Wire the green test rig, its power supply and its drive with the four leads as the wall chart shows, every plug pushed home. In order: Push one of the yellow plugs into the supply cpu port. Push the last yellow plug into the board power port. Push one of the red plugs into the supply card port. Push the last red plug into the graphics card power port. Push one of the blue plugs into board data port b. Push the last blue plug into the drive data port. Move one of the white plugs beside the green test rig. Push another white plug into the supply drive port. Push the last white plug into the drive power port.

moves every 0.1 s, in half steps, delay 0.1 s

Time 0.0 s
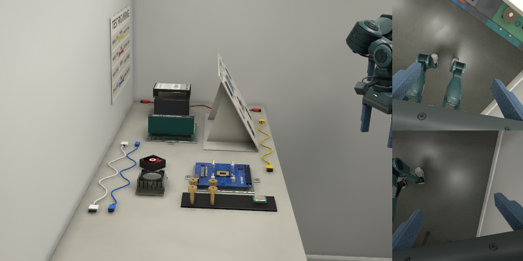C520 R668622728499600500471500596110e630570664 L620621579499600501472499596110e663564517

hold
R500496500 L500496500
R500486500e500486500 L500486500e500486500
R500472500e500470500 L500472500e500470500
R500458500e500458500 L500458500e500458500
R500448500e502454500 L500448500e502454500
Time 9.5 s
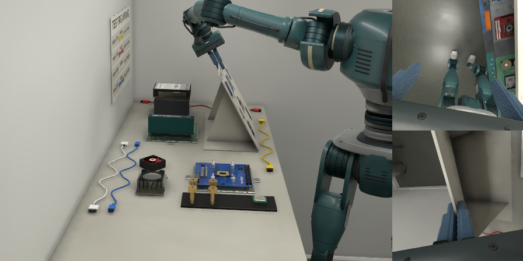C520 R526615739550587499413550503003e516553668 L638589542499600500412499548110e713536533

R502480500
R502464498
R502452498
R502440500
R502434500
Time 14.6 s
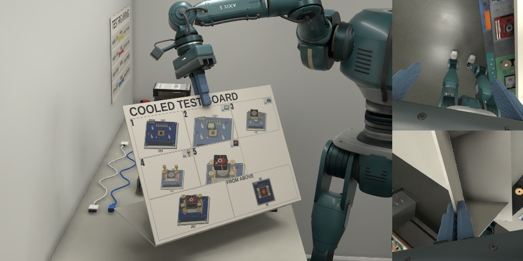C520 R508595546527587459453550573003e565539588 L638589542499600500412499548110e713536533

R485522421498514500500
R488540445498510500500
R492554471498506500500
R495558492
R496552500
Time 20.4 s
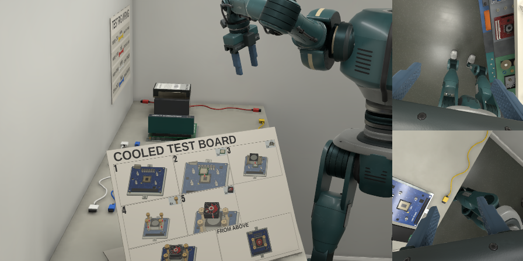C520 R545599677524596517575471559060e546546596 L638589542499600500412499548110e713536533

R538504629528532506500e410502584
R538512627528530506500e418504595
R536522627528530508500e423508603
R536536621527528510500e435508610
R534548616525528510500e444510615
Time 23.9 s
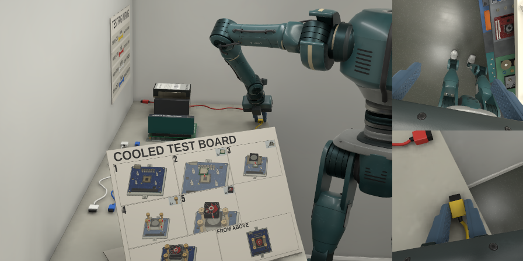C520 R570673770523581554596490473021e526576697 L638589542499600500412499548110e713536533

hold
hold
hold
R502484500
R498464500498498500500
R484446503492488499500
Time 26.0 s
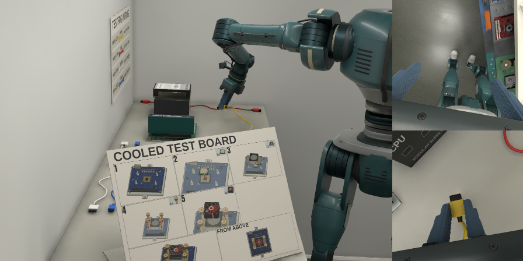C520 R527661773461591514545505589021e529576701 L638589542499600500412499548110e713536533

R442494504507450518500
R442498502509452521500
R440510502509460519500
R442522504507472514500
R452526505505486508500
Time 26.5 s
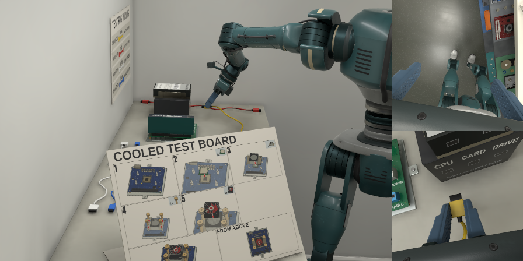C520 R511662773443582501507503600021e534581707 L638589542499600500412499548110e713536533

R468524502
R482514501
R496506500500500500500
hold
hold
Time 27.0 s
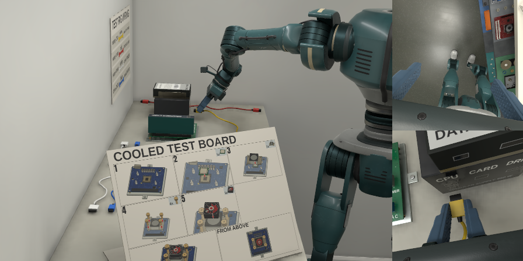C520 R507665773442581501505502600021e535582708 L638589542499600500412499548110e713536533

R500500500
R496498500
R492496499
R488494499500498500500
R490494499
R490496497
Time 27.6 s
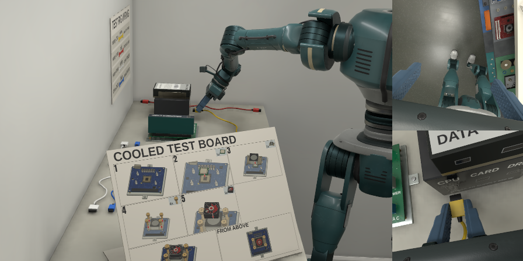C520 R505664773442581501504502600021e535582707 L638589542499600500412499548110e713536533

R488496497
R488498499
R488498501
R488500501
R488500501
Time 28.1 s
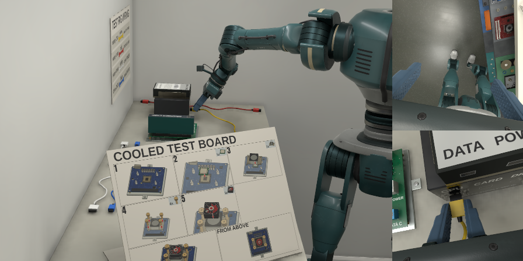C520 R502664773442581501504502600021e535582707 L638589542499600500412499548110e713536533

R488502501
R484502501
R480502501
R480502501
R476502502
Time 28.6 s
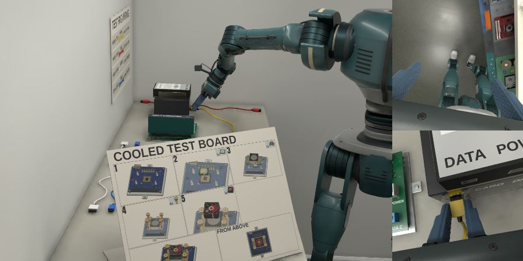C520 R501663773443582500504502600021e535582707 L639589542499600500412499548110e713536533

R472502502
R470502502
R470502502
R466502502
R462502504
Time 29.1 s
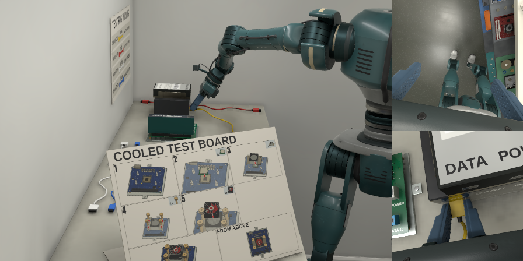C520 R500663773443582500503503600021e535582707 L639589542499600500412499548110e713536533

R458502503
R496504502500500502500
R496504502502500504500
hold
hold
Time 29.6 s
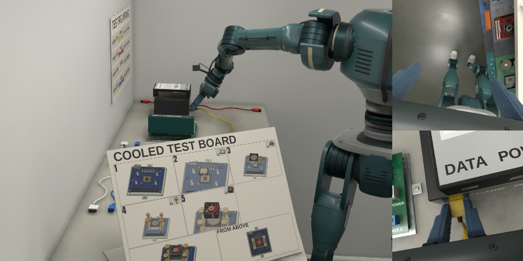C520 R500664773443582500504503600021e535582707 L638589542499600500412499548110e713536534

hold
hold
R498502500502500504500
R502502498
hold
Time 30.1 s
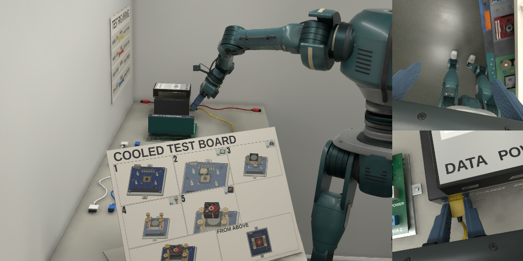C520 R500664773442581501504502600021e535582707 L638589542499600500412499548110e713536533

hold
R502500500498500498515
hold
R502500500
hold
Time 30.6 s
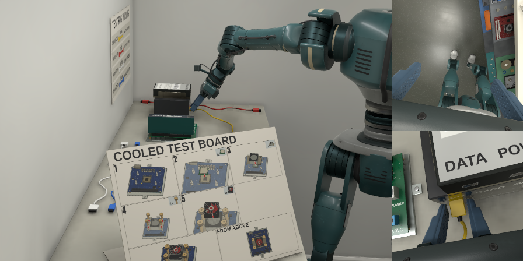C520 R500664773442581500504502600036e535582707 L638589542499600500412499548110e713536533

R502498500
R508482499
R518462495
R533448480492504495500
R545444461483512491524
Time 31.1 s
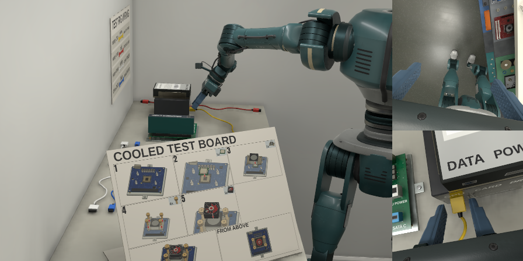C520 R503658772442582500504503600036e532578704 L638589542499600499412499548110e713536533

R552456435471518484500
R554474413461524479500
R555486401458528475500
R555490399458528473500
R557494399460528469500
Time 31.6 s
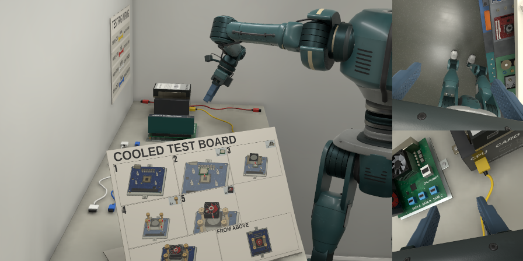C520 R517650753456588485526529592060e523571693 L638589542499600499412499548110e713536533

R557500401462528467500
R557502399462528467500
R557500399462530465500
R557500399464530464500
R557500399466528462500
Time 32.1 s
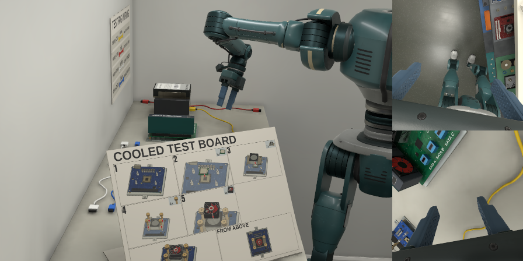C520 R532649727476590464559543568060e519566683 L638589542499600499412499548110e713536533

R557500399469526460500
R557500401471526460500
R557502401473528458500
R557506401473526456500
R555512401475524454500
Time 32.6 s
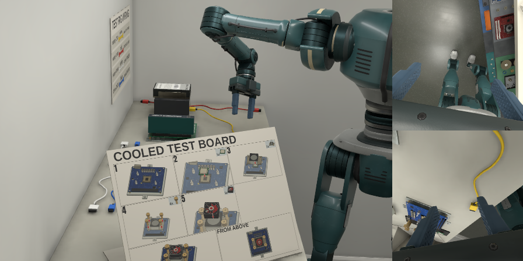C520 R548649701496583445587530540060e517563677 L638589542499600499412499548110e713536533

R554516405477524454500
R547524419481520461500
R538530436486514469500
R523536461491508479500
R509534485
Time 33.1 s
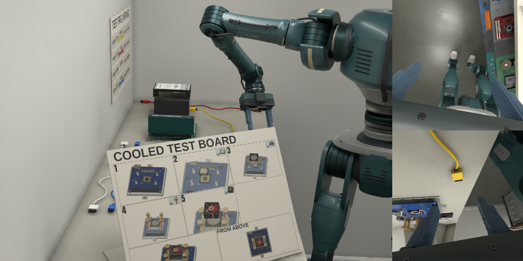C520 R560656680512571431598502520060e517564679 L638589542499600500412499548110e713536533

R502522496
R500508500500500500500
hold
hold
R500520496500500500477
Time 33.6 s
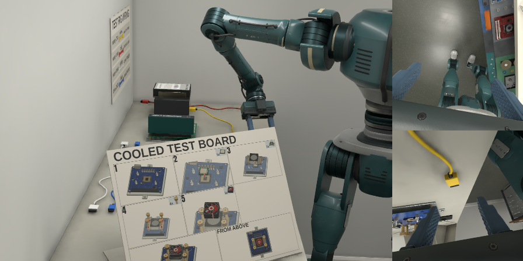C520 R561660679513570430598500519060e518565681 L638589542499600500412499548110e713536533

R501542490
R501550488502498500500
R501546492
R500540494
R500532496
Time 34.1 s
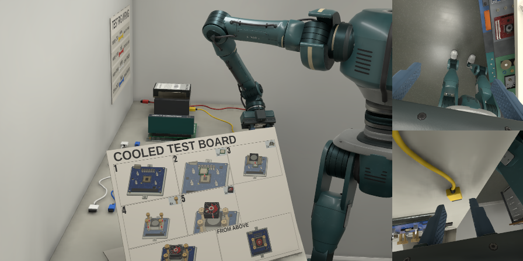C520 R561670677514571431598500520037e520570687 L638589542499600500412499548110e713536533

R500518500
hold
hold
R500500500500500500463
hold
hold
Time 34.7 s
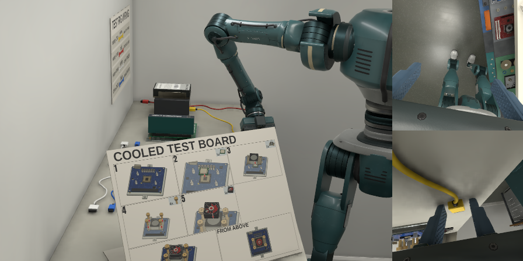C520 R561673677514571431598500520031e521571689 L638589542499600500412499548110e713536533

hold
hold
hold
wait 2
R498482506
R493462512
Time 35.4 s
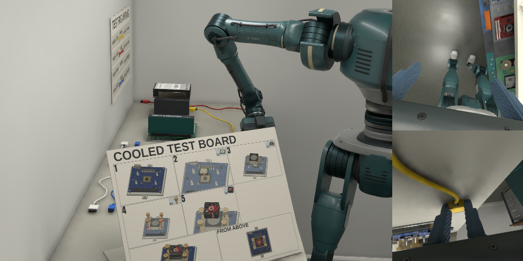C520 R561673677514571431598500520021e521570688 L638589542499600500412499548110e713536533

R485440519502498506500
R474426526505496512500
R457418539510490527500
R443414550516484537500
R432422558519480545500
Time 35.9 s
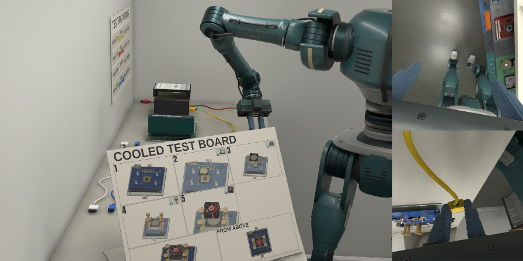C520 R553655684507576436596512526021e516561673 L638589542499600499412499548110e713536533

R428434559521478547500
R428454561523476548500
R428472563525476546500
R428488563527476544500
R428498563527476542500
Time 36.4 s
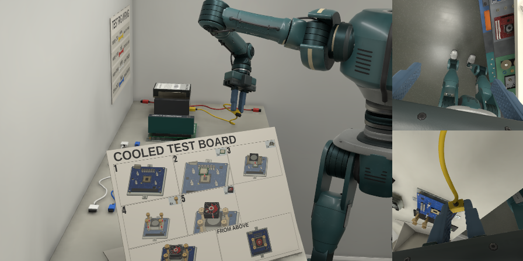C520 R534641700485586452576541550021e515557667 L638589542499600500412499548110e713536533

R428502563529476540500e500506506
R430502564533476540500
R430500564536476538500
R430500564536476536500
R430500564538476535500
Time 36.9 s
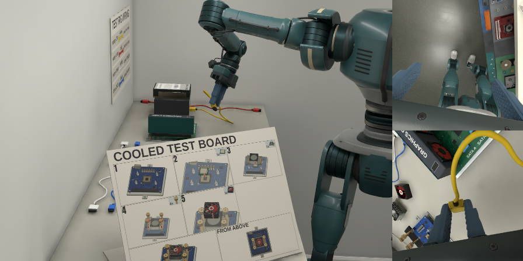C520 R515641717461587471545546577021e516558670 L638589542499600500412499548110e713536533

R430502564540476535500
R430508562540476533500
R432514562540478531500
R432522562542478529500
R436528560542480527500
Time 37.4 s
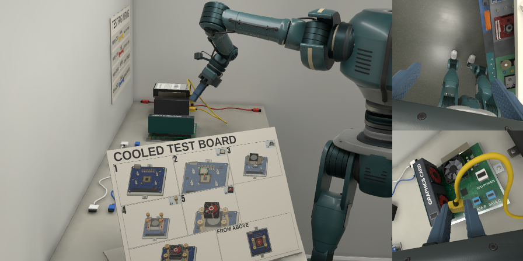C520 R496643733439579490514523596021e517561676 L638589542499600500412499548110e713536533

R449544547535486520500
R464556532525490514500
R481556517514494507500
R494544506
R500524500
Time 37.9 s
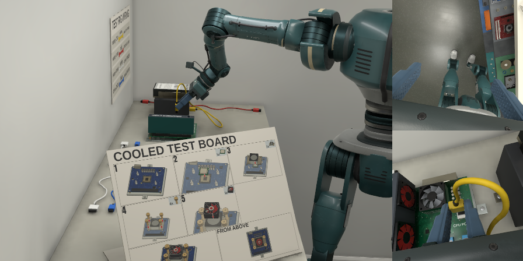C520 R485655742429570500502501600021e520567686 L638589542499600500412499548110e713536533

hold
hold
hold
R500502500
R498506500502500500500
R498508498
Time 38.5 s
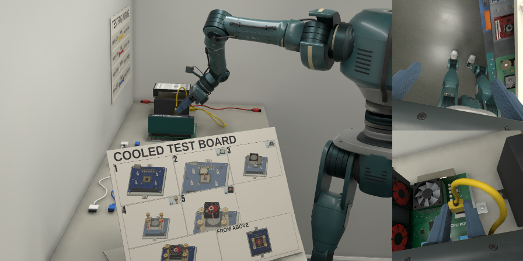C520 R485657742429570501502501600021e520568686 L638589542499600500412499548110e713536533

R498510498502502502500
R500512500
R500512500
R500510500
R500510500
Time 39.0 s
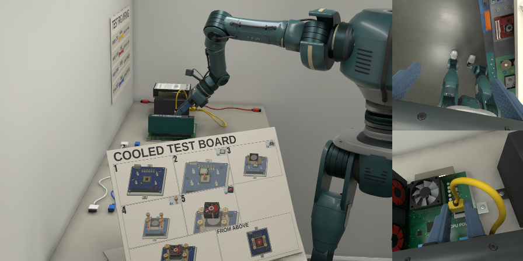C520 R485660742428570502503500600021e521569688 L638589542499600500412499548110e713536533

R498512500
R498512500
R498510500
R498514498
R498516498
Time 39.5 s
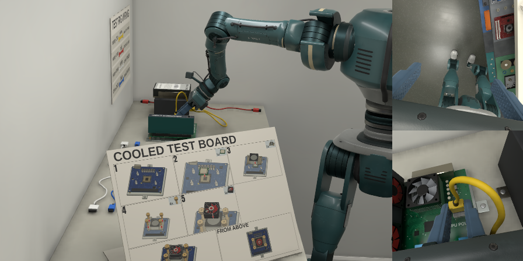C520 R485662742428569502503500600021e521570689 L639589542499600500412499548110e713536533

R498518498
R498522500
R498522498
R498524498
R498528498
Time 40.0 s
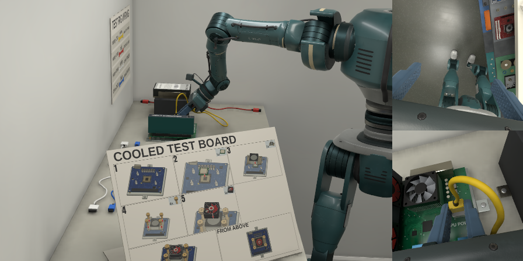C520 R485664742427569502503500600021e522571690 L639589542499600500412499548110e713536533

R498532498
R498538498
R498506500500500496500
R498506500
hold
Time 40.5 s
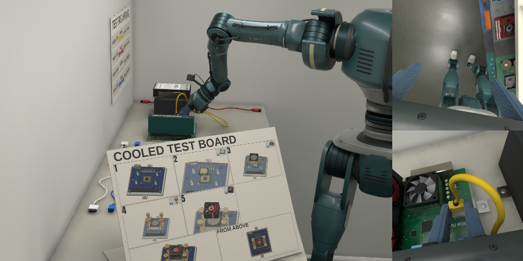C520 R485664742427568502503499600021e522570690 L639589542499600500412499548110e713536533

hold
hold
hold
R500502498500502496500
R500498498
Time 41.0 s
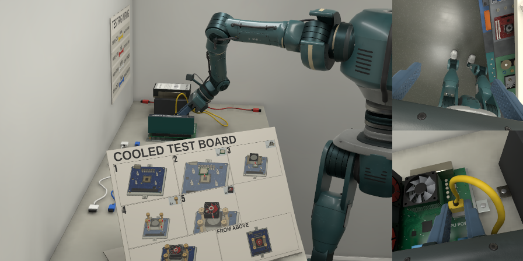C520 R485664742427568502503499600021e522570690 L639589542499600500412499548110e713536533

R500496498
hold
hold
R500498500
hold
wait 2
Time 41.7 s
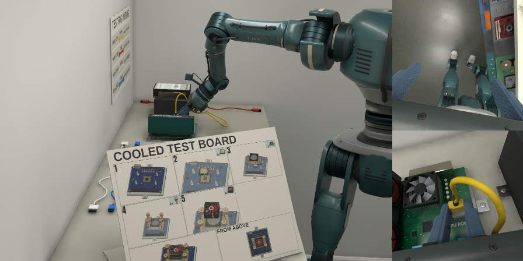C520 R485664742428570503504499600021e521570689 L638589542499600500412499548110e713536533

R500500500
hold
hold
hold
R500500500500500500515
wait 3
R504496500
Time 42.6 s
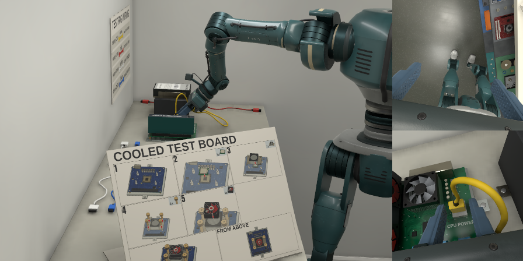C520 R485664742428570503504499600036e521570689 L638589542499600500412499548110e713536533

R514482499
R528468498
R540454497
R544446497
R544440497
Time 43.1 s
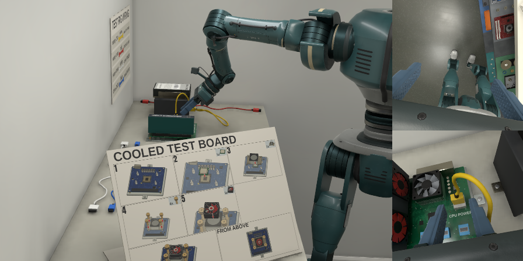C520 R493655742428570503504499600036e519566685 L638589542499600500412499548110e713536533

R538432498
R526420498
R514412499
R504418498
R500428500
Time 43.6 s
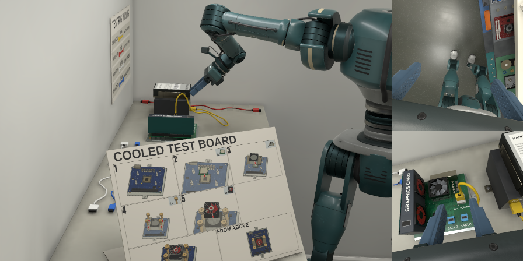C520 R499634741429570503503499600036e517561676 L638589542499600499412499548110e713536533

R500448500
R500466502
R498482502
hold
R500500500
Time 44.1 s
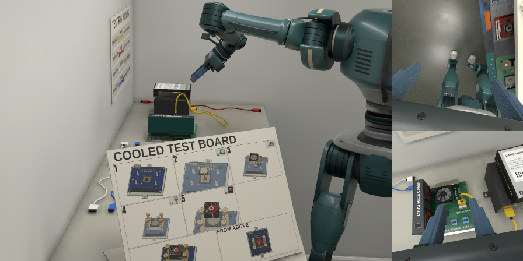C520 R499625741429570503503499600036e516560673 L638589542499600500412499548110e713536533

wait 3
B496498500
B485493500
B471486499
B459480498
B451476498
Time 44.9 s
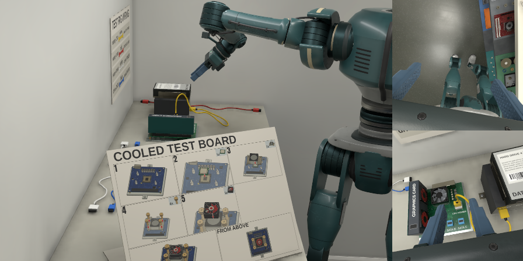C520 R500625750429570503503499600036e517560685 L639589550499600500412499548110e714536545

B449475499
B454477499
B463482499
B476488499
B490495500
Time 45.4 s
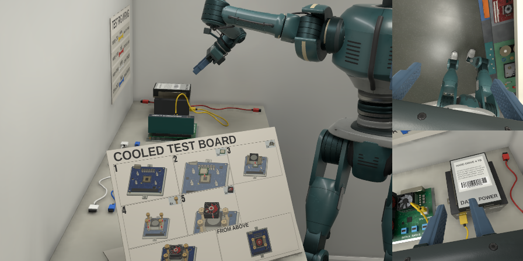C520 R502626778429570503504500600036e518560710 L640589578499600499413500549110e715536569

hold
hold
hold
hold
hold
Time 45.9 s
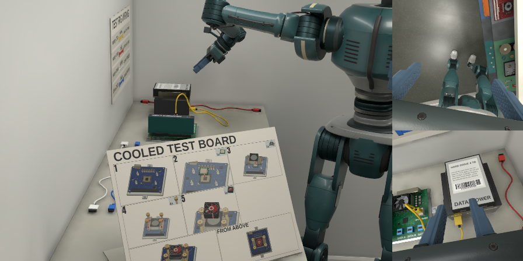C520 R502625778429570503504499600036e518560710 L640589578499600500413499549110e715536569

hold
hold
R508504503506494494524
R514508507513486491500
R521512509519476485500
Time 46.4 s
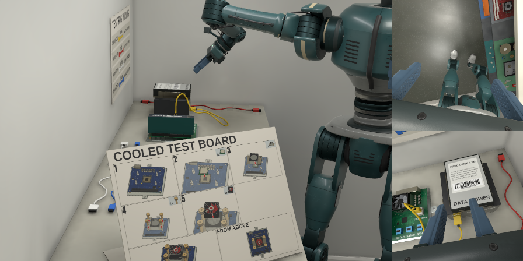C520 R503626779430572503501496600044e518560710 L640589579499600500413499549110e715536569

R529514512523470479500
R533516514528464476500
R535518516528460476500
R539520517526458476500
R539520517524456475500
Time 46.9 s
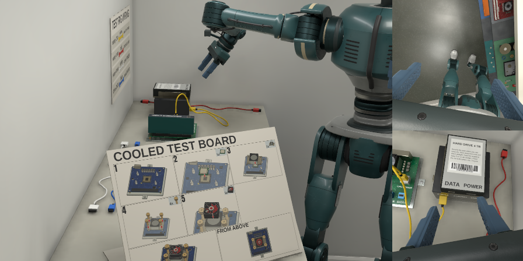C520 R511630783444583502468476592060e519564714 L640589579499600500413499549110e715536569

R537518516524456475500
R537518516522454475500
R537518514518452475500
R539518517516452475500
R539516517516452475500
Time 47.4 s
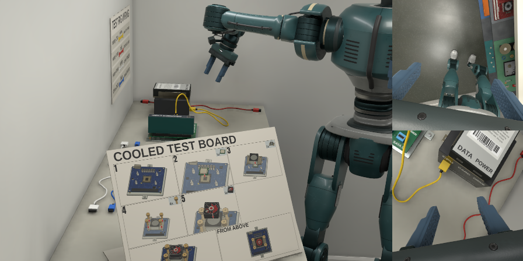C520 R520635787461592500431471567060e520566717 L640589579499600500413499549110e715536569

R539516517514452477500
R537516516510450477500
R537516516508450476500
R539516517508450476500
R539516515505450478500
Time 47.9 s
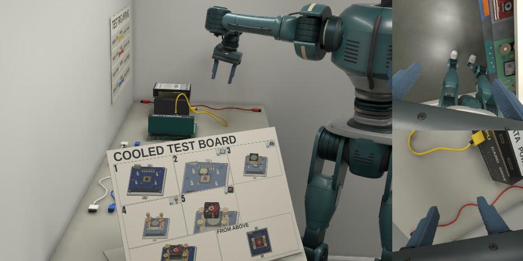C520 R530639792482598498405484526060e521568721 L640589579499600500413499549110e715536569

R539516515501448478500
R537516516499448478500
R537514516497450478500
R539514517495450478500
R539514517491448477500
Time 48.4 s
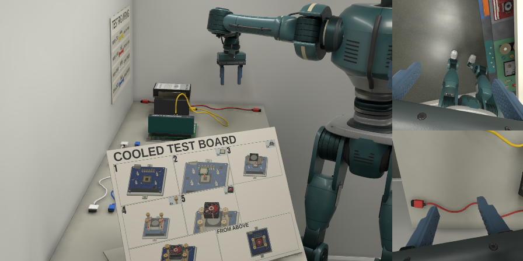C520 R541644796506600496404505474060e524570727 L640589579499600500413499549110e715536569

R537514516489450477500
R537514516489450479500
R537514514487450479500
R539514515483450479500
R539514517481452479500
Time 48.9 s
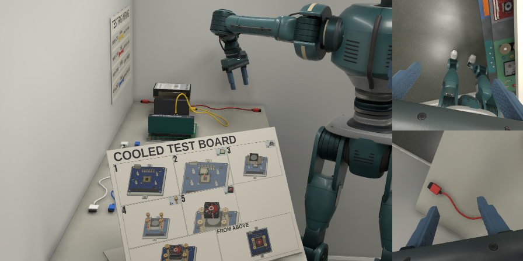C520 R551648801528596495429517432060e527572733 L640589579499600500413499549110e715536569

R539514517479454481500
R537512516477454480500
R537512516475454480500
R535512516475456480500
R533520514477462482500
